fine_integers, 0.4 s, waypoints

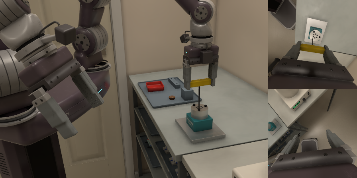R 322 -245 280, 47 11 -87, 8 -99 -8, 94. L 447 204 184, -1 -1 -100, 79 61 -1, 75. Base. Camera 601 -594 503, -41 83 -38, 91 41 -7
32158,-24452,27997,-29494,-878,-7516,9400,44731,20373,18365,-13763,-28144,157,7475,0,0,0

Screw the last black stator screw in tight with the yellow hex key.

32183,-24456,27991,-29499,-880,-7523,9400,45054,20389,18183,-25110,-18778,182,6475,-10,4,-1
